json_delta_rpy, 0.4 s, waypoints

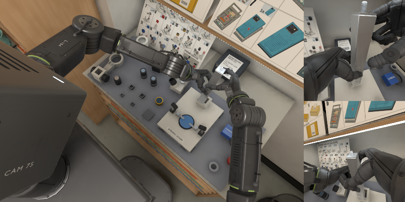R 551 -22 241, -1 85 -53, 100 1 0, 66, tips 12 0 104, 20 79 105, 5 79 105, -8 34 56, -18 33 51. L 551 -16 150, -7 -65 -76, -99 -5 14, 22, tips 14 -18 105, 17 -53 105, 6 -52 105, -8 -36 47, -18 -35 43. Base. Camera 144 -141 883, 28 32 -91, 68 -73 -5

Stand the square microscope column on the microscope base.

{"right": {"position": {"x": -0.2, "y": 0.0, "z": 0.2}, "grip": 0.68, "thumb": {"thumb_x": 0.0, "thumb_y": 5.0, "thumb_z": 0.0}, "index": {"index_x": 0.0, "index_y": -8.1, "index_z": 0.0}, "middle": {"middle_x": 0.0, "middle_y": -5.0, "middle_z": 0.0}, "ring": {"ring_x": 0.0, "ring_y": 0.0, "ring_z": 0.1}, "little": {"little_x": 0.2, "little_y": 0.0, "little_z": 0.1}}, "left": {"position": {"x": -0.1, "y": 0.2, "z": 0.8}, "grip": 0.08, "thumb": {"thumb_x": 1.0, "thumb_y": -37.0, "thumb_z": -16.0}, "index": {"index_x": -0.3, "index_y": 17.9, "index_z": -7.2}, "middle": {"middle_x": -1.0, "middle_y": 15.0, "middle_z": -8.0}, "ring": {"ring_x": -0.1, "ring_y": -0.1, "ring_z": -0.3}, "little": {"little_x": 0.3, "little_y": 0.0, "little_z": 0.1}}}
